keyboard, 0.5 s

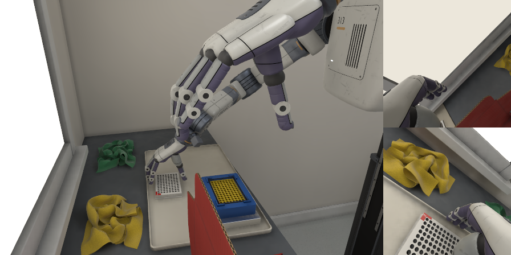R -86 494 751, 0 100 0, -99 0 -13, 95, tips 15 -8 124, 21 102 125, 4 103 125, -13 103 122, -28 102 104. L 48 114 288, 0 100 0, 100 0 2, 96, tips 15 12 123, 21 -106 124, 4 -106 125, -12 -107 122, -28 -104 102. Base. Camera 535, -1 39 92, 100 1 0

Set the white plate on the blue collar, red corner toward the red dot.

R> f15 s1 x11 thumb 0 6 1 index 0 -4 0 middle 0 -2 1 ring 0 -3 0 little 0 -2 1
